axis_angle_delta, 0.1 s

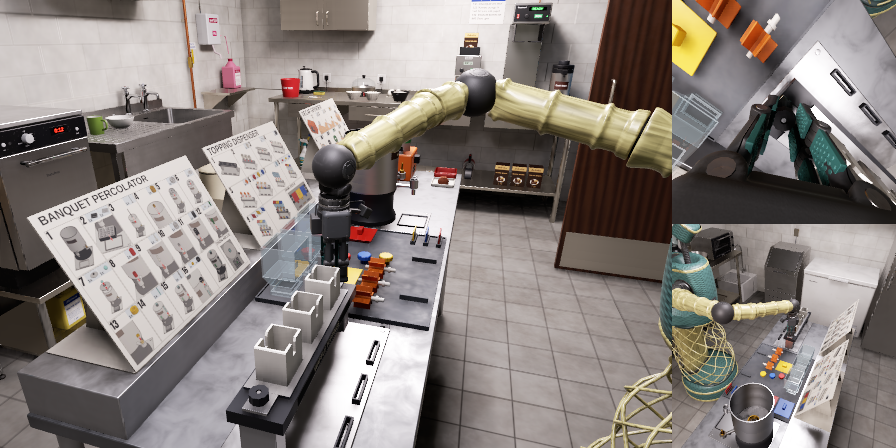R 826 -26 148, 0 0 -100, -36 93 0, 25. Base. Camera 642 829 614, 19 -91 -38, -98 -21 0

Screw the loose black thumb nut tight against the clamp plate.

position: 0.0 0.1 0.1; rotation: 0.00 0.00 -1.00 18.3; gripper: 1.6
base: 0.0 0.0 0.0
